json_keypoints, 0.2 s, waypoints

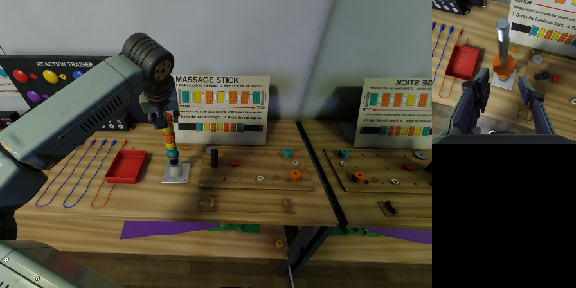R 698 263 276, 45 20 -87, 40 -91 -1, 47. Base. Head 11 42. Camera 238 17 624, 73 15 -67, 20 -98 0
{"arm": {"points": [644.0, 238.2, 380.9, 684.4, 293.2, 276.6, 711.4, 232.0, 276.3]}, "base": [0.0, 0.0, 0.000], "head": [0.201, 0.728]}

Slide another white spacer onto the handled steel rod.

{"arm": {"points": [606.6, 205.8, 378.9, 644.1, 261.2, 273.8, 673.5, 201.1, 273.9]}, "base": [-0.1, 0.0, 0.000], "head": [0.199, 0.728]}
